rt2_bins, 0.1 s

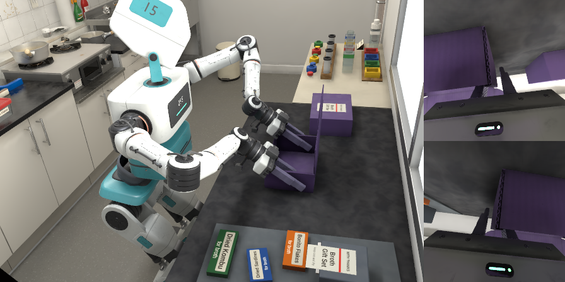R 593 -123 34, 82 0 -58, 1 100 0, 30. L 594 120 37, 82 0 -57, 0 100 0, 30. Base. Camera 674 -1188 832, -29 81 -51, 95 29 -8

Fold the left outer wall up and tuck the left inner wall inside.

0 128 128 137 128 128 128 195 128 128 137 128 128 128 195 128 128 128
